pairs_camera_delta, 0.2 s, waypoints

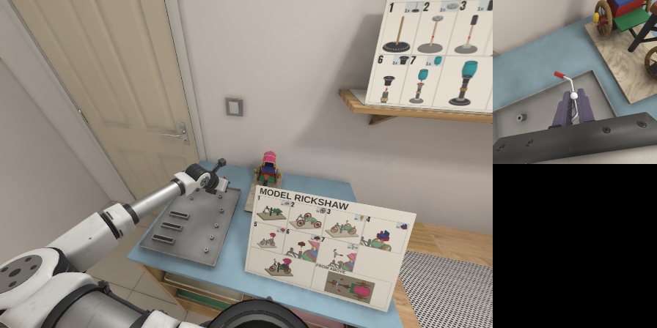R -103 100 741, 26 27 93, 91 26 -33, 12. Base. Head 9 38. Camera 627, 0 -79 -62

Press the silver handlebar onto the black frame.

position x=+20 y=-10 z=-10 rotation rx=+0.0 ry=+7.9 rz=+6.2 grip=-12 | base forward=+0 left=+0 turn_left=+0.0
